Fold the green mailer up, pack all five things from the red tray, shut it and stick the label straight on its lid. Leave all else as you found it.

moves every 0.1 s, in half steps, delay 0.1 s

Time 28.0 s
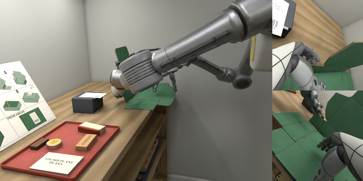C515 R538584565495600500400495496103t509489633i525612635m506612635r489613631e647570562 L486573543551525582577445468057t513485634i525411635m507412635r489411631e504528410

R452500543501442498500e445442571 L506500452479468530500t501485498i500508499m500505499e549576468
R448498548500438500500e433434568 L527494458484494546500t500501500i500501500m499500500e525536472
R444498550500436500500e420430559 L542494465486516556500e509510469
R442496550500436500500e405428545 L550494471487530558500m500499500
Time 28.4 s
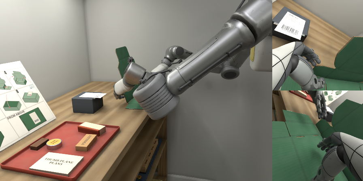C515 R528584574497600499412497453103t509489633i525612635m507613635r489613631e636559577 L487574533528548583593465488046t514479633i525416635m506415635r489414631e513544401

R447498545501438498500e397432528 L551492474488536556500
R450498542501442498500 L553492475488538556500
R462510532500456500500 L553492475488540556500
R477528520500472500500 L553492475489540555500
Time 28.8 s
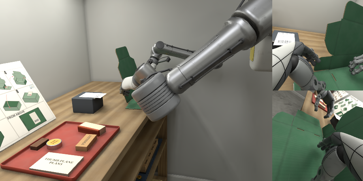C515 R516585584499600498440498420103t509489633i525612635m507613635r489613631e615544584 L497573526522567571594504466053t513484634i525415635m507415635r489414631e513542394

R491540509502486501500 L553492473488538556500
R497536501 L552492472488538556500e486472478
R503526499 L553494473488538556500e485468481
Rt500501500m499500501 L551496474487538554500
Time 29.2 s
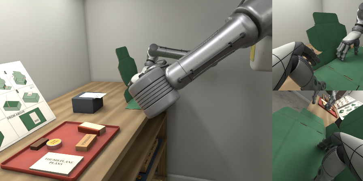C515 R514590586497600498448497414103t509488632i525612635m507612634r489613631e607541582 L508571520508580559572537441053t513484634i525415635m507415635r489414631e511538388

Rt500502501 L555500478489536555500
L567504486494534557500
Rt500504501 L587510505508526551500e531552500
L604516529527518540500e567602513
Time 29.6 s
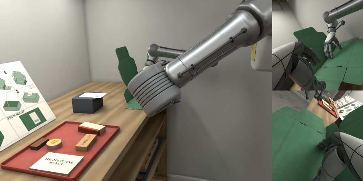C515 R514590586497600498448497415103t508488632i525612635m507612634r489613631e607541582 L520571515486582555535556425053t513484634i525415635m507415635r489414631e511535385

Rm498501502 L615522547540510528500e602634523
Rt501505501 L611524555545504518500e620634532
R503524499 L597536561541500511500e608606548
Rt501505502 L579552566536500509500e574568567
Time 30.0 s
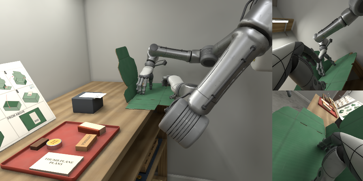C515 R514590586497600498448497415103t509488632i525612635m507613635r489613631e606541582 L543575525475559576518581443053t513484634i525415635m507415635r489414631e529560389

Rt501506502m498501502 L550566567524502505500
Rm497501502 L517574562
Rt501506501 L482562551
Rt501507501 L456540541
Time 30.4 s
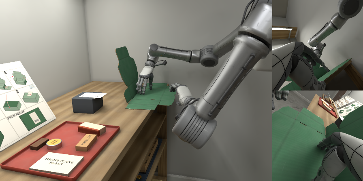C515 R514590586497600498448497414103t509488632i525612635m507613635r489613631e606541582 L551588539472546584514589456053t513484634i525415635m507415635r489414631e540570404

Rt501507502 L447520530
Rt501508502 L453504519
Rt501507502 L469498509
Rt501506501 L485498504500500500500
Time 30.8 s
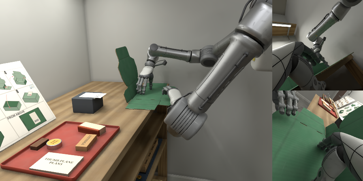C515 R514590586497600498448497414103t509489632i525612635m507613635r489613631e606541582 L541592545473547584514588455053t513484634i525415635m507415635r489414631e536566412

Rm496500502 L496500500
hold
Lt500499501
hold
hold
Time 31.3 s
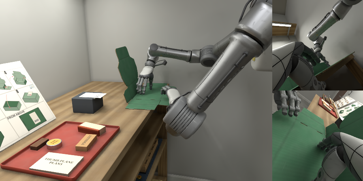C515 R514590586497600498449497414103t509489632i525612635m507614635r489613631e606540582 L540592545473547584514588456053t513485634i525415635m507415635r489414631e535566412

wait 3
Rm496499501
hold
Rm496498501 Lt500499499
hold
hold
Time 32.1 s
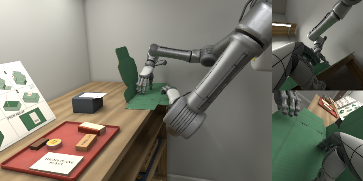C515 R514590586497600498449497414103t509489632i525612635m506614635r489613631e606540582 L540592545473547584514588456053t513484634i525415635m507415635r489414631e535566412

Lt500499500
Rm497498502
hold
Rm497497502
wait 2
Lt500500501
hold
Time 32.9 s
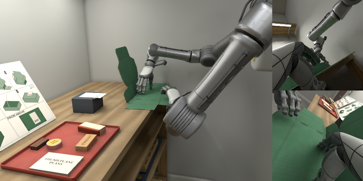C515 R514590586497600498449497414103t509489632i525612635m506614635r489613631e606540582 L540592545473547584514588456052t513483634i525415635m507415635r489414631e535566412

L508492502500496500500
L523476507498490499500
Rm497496502 L525454512491482496500
L506436514482476491500t500500499e579546503
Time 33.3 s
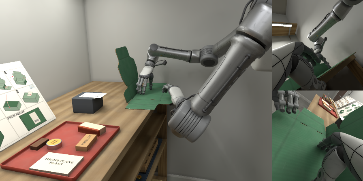C515 R514590586497600498449497414103t509489632i525612635m507613635r489613631e606540582 L543588546469548582517588455053t513484635i525415635m507415635r489414631e538568412

L479430516475472488500t500499499e568534520
L457436519472472484500t501496499e541516544
L445450522472472484500t501493500e512498562
L435466524472470484500t502490500e496486572
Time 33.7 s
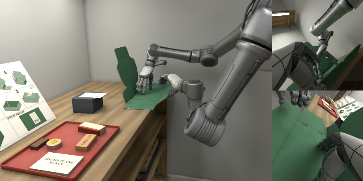C515 R514590586497600498448497414103t509490632i525612635m504614635r489613631e606540582 L537576549461565565535576445061t512492634i525415635m507415635r489414631e551575416

L431482522475468483500t502487500e494482575
Rm500495502 L434498521478466482500t502486500e501482574
Rm501494502 L439512519479468483500t502487500
L446522514483470485500t502489500
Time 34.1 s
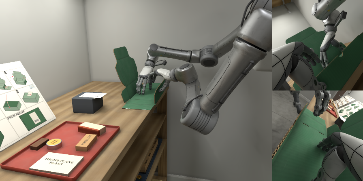C515 R513590586497600498448497415103t509490632i525612635m503614635r488613631e606541582 L524574552459581542558559443055t513486634i525415635m507415635r489414631e551572430

Rm502493502 L455526509486474487500
L461526507488478488500e498482541
Rm503493502 L471520506491484491500e482480527
Rm503492502 L481512502e477484511
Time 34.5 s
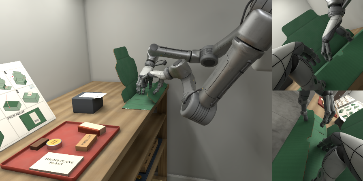C515 R513590586497600499448497415103t509490632i525612635m503615635r488613631e606541582 L517579554463589527573546449052t513483634i525415635m507415635r489414631e553569441

Rm504492502 L484512501t501493499e480492499
L485512499e488496497
Rm505491502
L487510498t501493500
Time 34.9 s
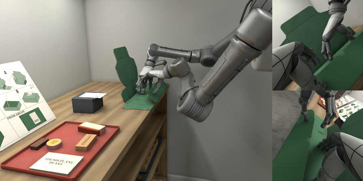C515 R513590586497600499448497415103t509491632i525612635m503615635r489613631e606541582 L516579554464590525574544450053t513484634i525415635m507415635r489414631e550567444

Rm505490502 L497504496505504507500
Rm506490502 L512492493511514514500
L530482488515524519500
Rm506489502 L549476486520532523500
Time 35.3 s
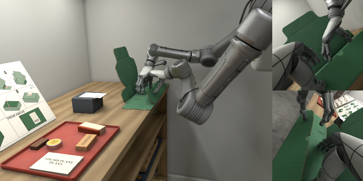C515 R513590586497600498447497415103t509490632i525612635m505614635r489613631e606541582 L519577553460585533566552446050t513481634i525415635m507415635r489414631e549569438

L562480482524536523500e479514425
L569492478526538524500t500499500e483514421
Rm504489502 L570508476525534521500e497516425
Rm504489502 L567522477525530517500t499504500e508516435
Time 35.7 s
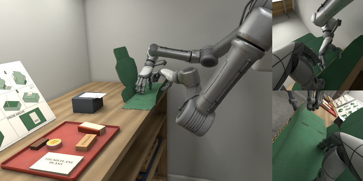C515 R513590586497600498447497415103t509490632i525612635m507614635r489613631e607541582 L532573550458572555544569443047t514478634i525415635m507415635r489414631e547571426

L548524484519522511500t499505500e508510453
Rm503489502 L524516492t499505500e502504479
Le496500494
Rm502489502
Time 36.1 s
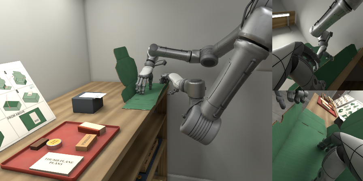C515 R513590586497600498447497415103t509490632i525612635m508613635r489613631e606541582 L540576548460563566532578446052t513483634i525415635m507415635r489414631e548574416

hold
Rm501490502
hold
hold
Rm501490502
hold
Rm500490503
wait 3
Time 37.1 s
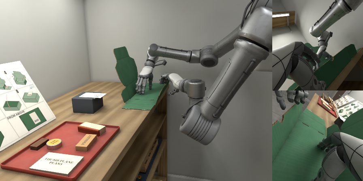C515 R513590586497600498448497415103t509490632i525612635m507613635r489613631e606541582 L540576548460563567532578446053t513484634i525415635m507415635r489414631e548574416

hold
Rm500490502
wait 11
Rm500491501
hold
hold
hold
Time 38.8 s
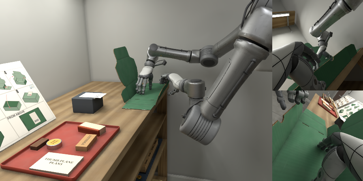C515 R513590586497600499448497415103t509490632i525612635m507613635r489613631e606541582 L540576548460563567532578446053t513484634i525415635m507415635r489414631e548574416

Rm500491502
hold
Rm500491503
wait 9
Rm499492502
hold
hold
hold
Rm500492502
hold
hold
hold
hold
hold
hold
hold
hold
R505522498 L506486483
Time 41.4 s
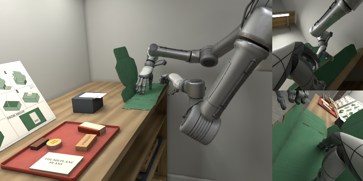C515 R513590586497600498448497414103t509490632i525612635m506612635r489613631e606541582 L540576548460563567532578446053t513484634i525415635m507415635r489414631e548574416

R505518498 L513472464
L509462442496502494500
R504518495m500492502 L498462423493500488500e479490438
R506518478 L477470406487500476500e458476426
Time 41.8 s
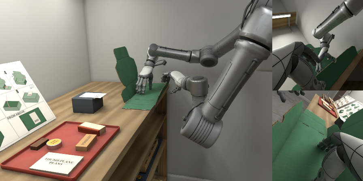C515 R513590586497600498448497414103t509490632i525612635m506613635r489613631e606540582 L542570539463566566534575444053t513484634i525415635m507415635r489414631e546573407

R505518458 L455482396478500467500e441460415
R505518440500502496500m502496502 L444488392476500464500e430444410
R505520427m503503501 L442488391476500462500e430430407
R505520418m503509501 L439490392477498460500e434418403
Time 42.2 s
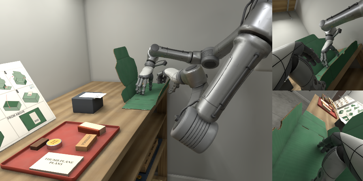C515 R513589580497600497447496415098t509492633i525612635m504600636r489613631e608543581 L535568520478579557548559435053t513484634i525415635m507415635r489414631e536566392

R505520413503500495500m503514501 L438492396483494458500e446414400
R503520412m503516500 L426502406493482454500e477432402
R502520414500500496500m504519500 L418510417506470452500e506456410
R503520421500500496500m504520499 L415516429515464452500e528478425
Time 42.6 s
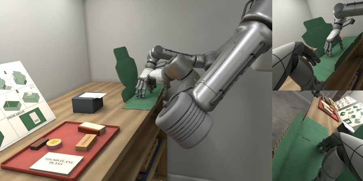C515 R513589564497600498446497416098t509492633i525612635m506600635r489613631e611549577 L522567498503588547566534433053t513484634i525415635m507415635r489414631e527550371

R503520430m503517499 L415520436518460453500e536492440
R504518442 L425518448517462457500e533500456
R503518453m501506500 L437516456515468465500e527502468
R502520472499502497500m500501500 L453512468511476474500
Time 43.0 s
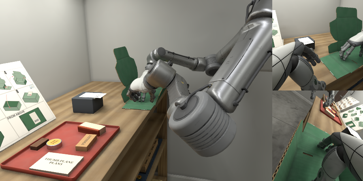C515 R513590551498600499446498416103t509489632i525612635m508620634r489613631e610553573 L505570485518578560590512457053t513484634i525415635m507415635r489414631e533546356

R504524487m500499501 L467508477509482482500
Rm500497501 L484506488504490491500
Rm499496502 L495502496
Rm499495502
